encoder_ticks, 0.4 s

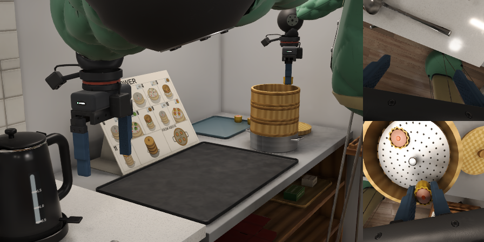R joints 44 103 -72 124 83 -63 9, 439 -627 242, 0 0 -100, 26 -96 0, 25. L joints 40 83 -57 136 74 -82 52, 480 407 265, 0 0 -100, 0 -100 0, 110. Torso joints 946. Base. Camera 2 1055 529, 44 -86 -25, -89 -45 -1
2549,3219,1234,3459,2988,1336,2154,25,2498,2994,1399,3596,2886,1116,2644,110,946,0,0,2048

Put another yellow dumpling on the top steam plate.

2541,3211,1227,3455,2978,1346,2153,24,2498,2994,1399,3596,2886,1115,2644,110,946,0,0,2048
